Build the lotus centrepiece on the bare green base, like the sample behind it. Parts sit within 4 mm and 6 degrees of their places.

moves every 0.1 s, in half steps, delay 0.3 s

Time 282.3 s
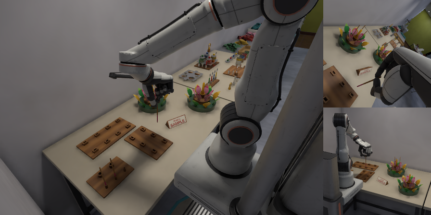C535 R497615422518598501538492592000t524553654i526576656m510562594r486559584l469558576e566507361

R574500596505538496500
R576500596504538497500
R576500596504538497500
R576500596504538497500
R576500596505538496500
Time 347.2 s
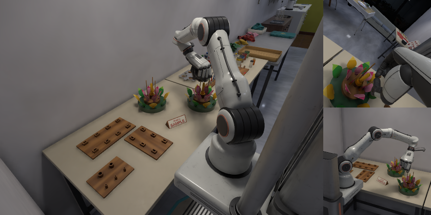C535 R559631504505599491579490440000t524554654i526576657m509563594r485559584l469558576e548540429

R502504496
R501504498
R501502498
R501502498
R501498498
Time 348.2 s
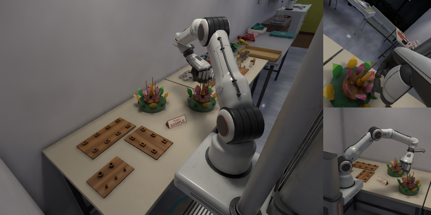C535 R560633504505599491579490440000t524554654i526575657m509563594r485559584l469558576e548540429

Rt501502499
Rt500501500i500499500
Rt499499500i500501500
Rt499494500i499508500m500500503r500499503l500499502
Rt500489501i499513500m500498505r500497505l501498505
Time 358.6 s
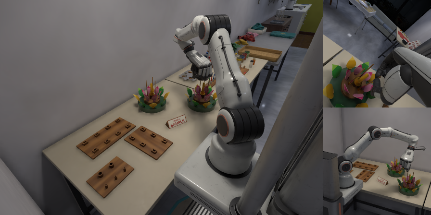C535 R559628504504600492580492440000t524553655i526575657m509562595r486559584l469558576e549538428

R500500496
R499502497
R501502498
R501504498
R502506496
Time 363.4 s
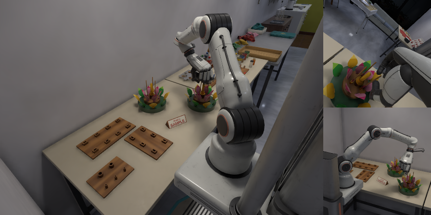C535 R559633503503600495580495440009t524545655i525589656m509562605r486557594l470556584e549536426

Rt500504499i500496500
Rt500505499i500495500
hold
Rt500503500i501495500
Ri501495500
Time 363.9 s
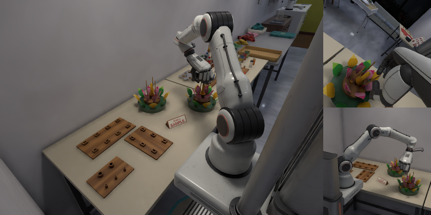C535 R559633502502600497580496440005t524548654i525587657m509562605r486557594l470556584e549535425

Rt500502500i501495500
Rt500503500i500495500
Rt500503500i500495500
Rt500504500i500495500
Rt500504500i501495500
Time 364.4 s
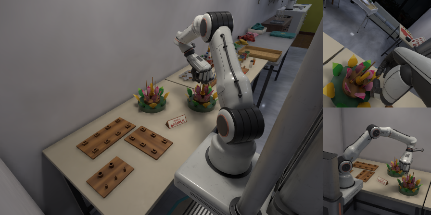C535 R559633502502600497580496440000t524551654i526581657m509562605r486557594l470556584e549535425

Rt500504500
Rt500500499i500498498r500500499
Rt500501498i500497497m500500496r500500496l500501497
Rl501500496
Rt501504499i501496499m500500495r500500496l501501496
Rm500500495r500500496l501501497
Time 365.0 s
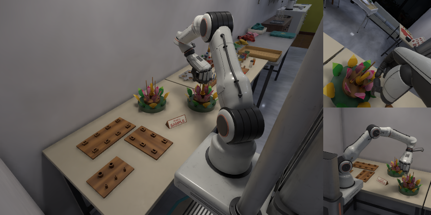C535 R559633502502600497580496440000t524554655i526576657m509562605r486557594l470556584e549535425

Rr500500496l500501497
Ri500497499m500500496r500501496l500501497
R499498502496500498500t501502499i500498499
R497496505495500497500
R495494504493500496500l500499501
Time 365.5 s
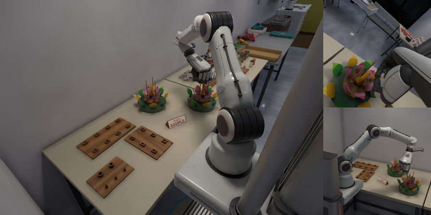C535 R559633502502600497580496440000t524555655i527575657m509562597r486557587l470557578e549535425

R496490503495500497500t500503499m500500501r499501500
R499492502496500498500
hold
R504498497
R503500495
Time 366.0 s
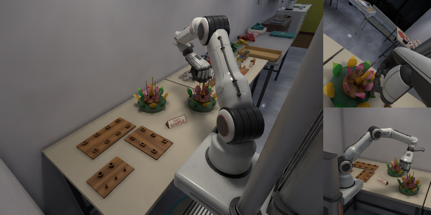C535 R558631504505600492580491440000t525554655i526575657m509562596r486558585l469557578e548539428

R503502495
R502502496
R502502496
R502502496
R501502498
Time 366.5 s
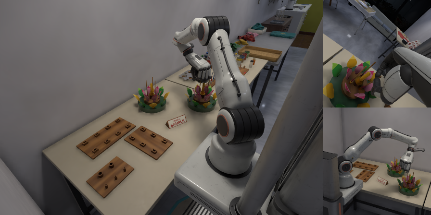C535 R559632503505600492580491440000t524555655i526576657m509562596r485559585l469557578e548539429

R501502498
hold
hold
hold
hold
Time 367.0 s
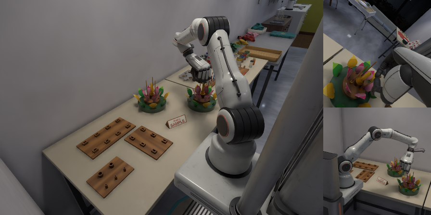C535 R559633504505600492580491440000t524555654i526576657m509562596r485559585l469557578e548539429

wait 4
Rt501502499l501500500
Rt500501500i500499500
Rt500499500i500501500l499500500
Rl499500500
Rt500494500i499508500m500500503r500500503l500500502
Rt500489500i498512499
Rt500491500i498511499m500500503l501500502
Rt500495500m500500503r500500503l501500502
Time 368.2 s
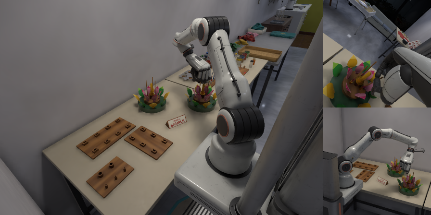C535 R559633503505600492580491440000t524554655i526576657m509562597r485559585l468557578e548539429

Rm500500503r500500503l501500502
Rm500500503r500500503l501500502
Rm499500503r500500503l501500502
Rm499500503r500499502
Rr500499502l500499502
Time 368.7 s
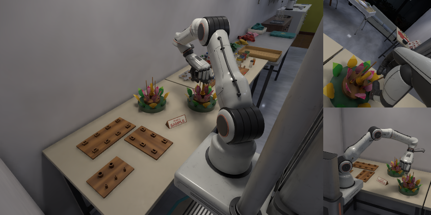C535 R559633503505600492580491440009t524544654i525589656m509562602r486559591l469557582e548539429

Rl500499501
Rr500499501
Rl501500501
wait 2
R498496495504500497500
R496496491506500497500
R495498488508500497500
R496498491508500497500
R497498494506500497500
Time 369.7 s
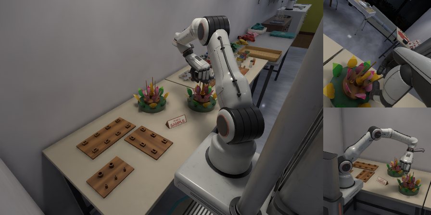C535 R559633503506600493580491440009t524544655i525589656m509561605r486557594l470556585e548539429

hold
hold
Rt500501500i500498500
Rt500505500i500495500
hold
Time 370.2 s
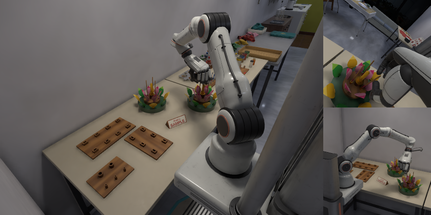C535 R558633502508600498579492440009t524545655i525589656m509561605r486557594l470556585e547536425

Ri501495500
Rt500502500i501495500
Rt500502500i501495500
Rt500503500i500494500
Rt500503500i500494500
Rt500504500i500494500
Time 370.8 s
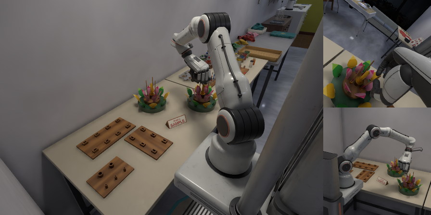C535 R558633502508600498579492440001t524550655i526583657m508561605r486557594l470556585e547536426

Rt500504500i501494499
Rt500504500
Rt500500499i500498498
Rt501502498i501497498m500501497r500501496l500500497
Rm500500495r500500496l501500496
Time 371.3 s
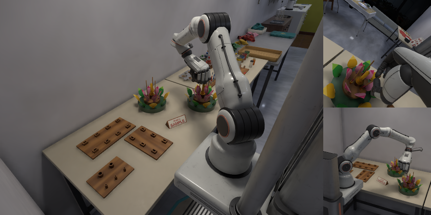C535 R558633502508600498579492440000t524554655i526577658m509561604r486557594l470556585e547536426

Rt501503499i501496499r500500496
Rm500500495r500500496l501501496
R503498499497500501500m500500496r500500496
R503496504494500503500m500500496r500501496l500501497
R503494506494500503500i500497498m500501497r500501497l500501497
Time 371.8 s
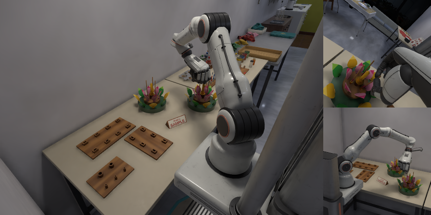C535 R558633502508600498579492440000t525554654i527576657m509561600r486557590l470556581e547536426

R503492506494500503500
R504492502495500502500r500502498
R504494500497500501500
hold
R501498498
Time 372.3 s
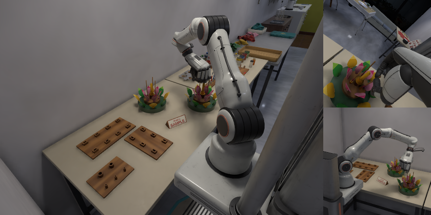C535 R558632504506600492580491440000t525554654i527575657m509563595r486558585l469558576e548539429

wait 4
R500498500
hold
R502498496
R503498495
R505498496
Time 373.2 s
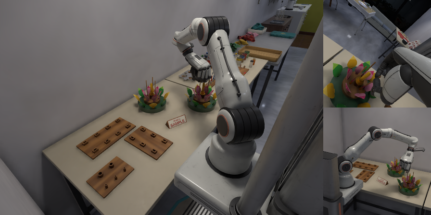C535 R558631504506600492580491440000t525554655i527575657m509563595r486559584l469558576e548540429

R505500496
R505502496
R502502496
R502502496
R500502496
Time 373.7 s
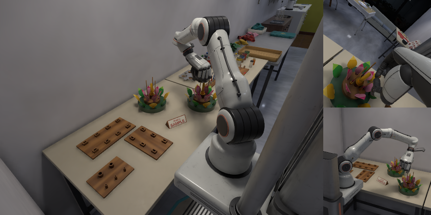C535 R559632504506600492580491440000t525554654i527575657m509563595r486559584l469558576e548539429

R499502497
hold
R501500498
R502500496
hold
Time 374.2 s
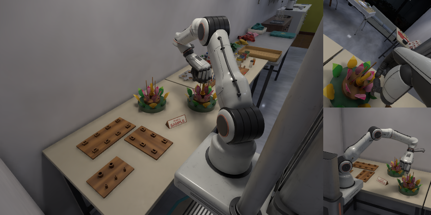C535 R559633504506600492580491440000t525554654i527575657m509563595r486559584l469558576e548539429

R501498498
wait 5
Ri500498500
R500498496t500501500i500499500
Rt500499500i500501500
Rt500498500i500501499
Rt500498500i500502499
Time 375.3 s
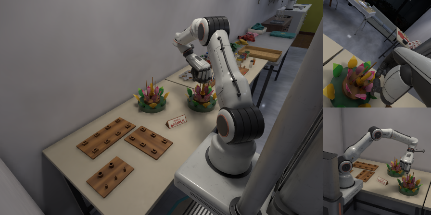C535 R559633504506600492580491440000t525554654i526575657m509563595r486559584l469558576e548540429

Rt500497500i500503500
Rt500494500i499507500m500500502r500499502l500500501
Rt500491500i498511500m500500503r500499503l500499502
Rt500494500r499501505l500500504
Rt500498500m500500503r499501505l500500504
Rm500500503l500500504
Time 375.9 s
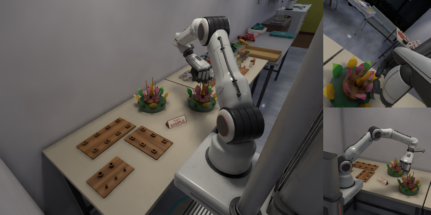C535 R559633503506600492580491440002t524548655i526581657m509563595r486559585l469558577e548539429

Rm500500503r500500503
Rm500500503r500499502l501500502
Rm500500503r500499502l501499502
Rm500500503
Rm500500503r500499501
Rm500500503r500499501l501499501
Rr500499501
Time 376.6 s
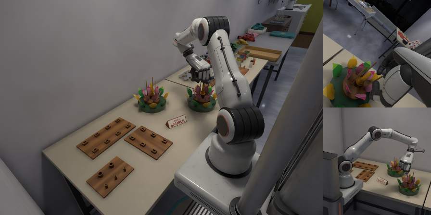C535 R559633503506600492580491440010t524545655i525589657m509562603r486558592l469556584e548539429

hold
R501498498500502500500m500500501
R499498497499508502500
R500498496497514505500
R498496495496520507500
R498496495497524510500
R499498493497524510500
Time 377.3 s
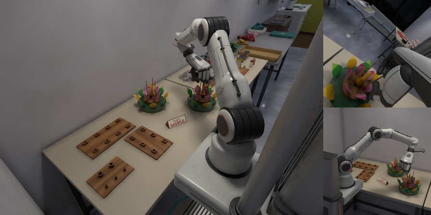C535 R559633503505600491578491438009t524545655i525589657m509562605r486557593l470555585e548540430

R499498493497524510500
R497498494499522511500
R499498493498518508500
R500498496500510504500
hold
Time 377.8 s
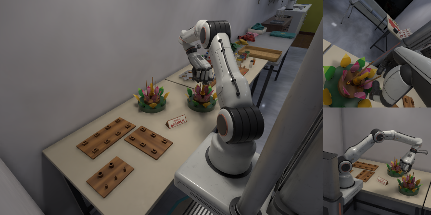C535 R558633502495599488564494423009t524545655i525589657m509562605r486557593l470555585e552544433

R500498496
Rt500503500i500497500
Rt500505500i501495500
Ri501494500
Rt500503500i501494500
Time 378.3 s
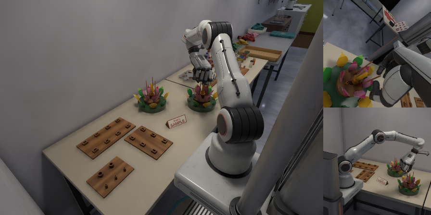C535 R558633502490599489557496418009t524545655i525589657m509562605r486557593l470555585e554545434

Rt500502500i500494500
Rt500502500i500494500
Rt500503500i501494500
Rt500504500i501494499
Rt500504500
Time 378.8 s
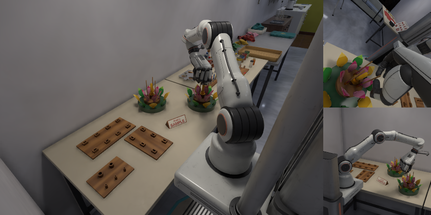C535 R557633502490599489557496418001t524550655i526582657m509562605r486557593l470555585e554545434

Rt500504500
Rt500501499i500498499m500500499l500500499
Rt500501498i500497498m500500496r500500496l500501497
Rm500499495l501500496
Rt501503498i501496498m500500495r500500496l501501496
Rm500500495r500500496l501501496
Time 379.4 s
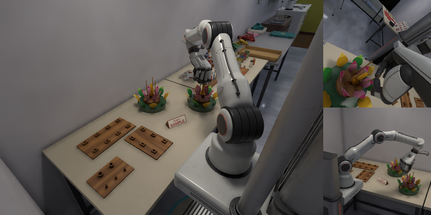C535 R558633502490599489557496418000t524554655i526576657m509562605r486557593l470555584e554545434

Rm500500496r500501496
Ri500497499m500500496r500501496l500501497
hold
R499496502496500500500m500501498r500501498l500501498
R500496504493500501500
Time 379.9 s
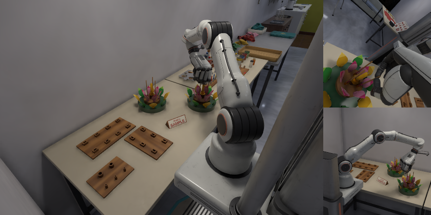C535 R558633502490599489557496418000t524553654i527575656m509562597r486558587l470557578e554545434

R501494507491500500500
R500492504494500499500
R498494504496500498500
R498496499498500499500
R499498497
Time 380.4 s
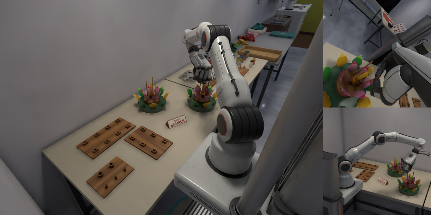C535 R558632503490598484557492419000t524553654i526574657m509562595r486559584l469558576e554549437

hold
hold
Rt500503499
Rt500502500i500498500m500500501r500500501l501499501
R502496496m500500502l501499502
Rm500500503r500500502
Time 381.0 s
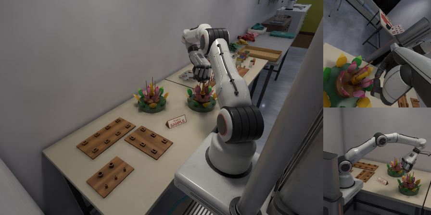C535 R557631503491598482557490419000t524553654i526574657m509562595r486559584l469558576e553551438

R503498495r500500502l500500502
R504500493m499500503r500500502l500500502
Rt500502499r500499502
R501500494l501499502
R501502494m500500502r500500501
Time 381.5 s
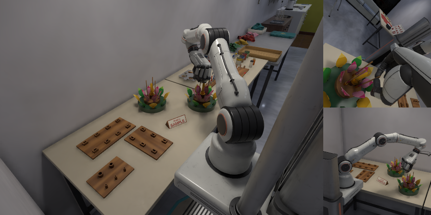C535 R558631503491598482557490419000t524553655i526575658m510562597r486559586l470557578e553551438

R500502496
R501500498r500500501
R501500498
R500502496
Rm500500501
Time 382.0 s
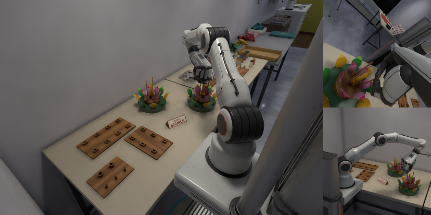C535 R558632502491598482557490419000t524553655i526575658m509562599r486558589l470556580e554550438

hold
Rt500501500
hold
hold
hold
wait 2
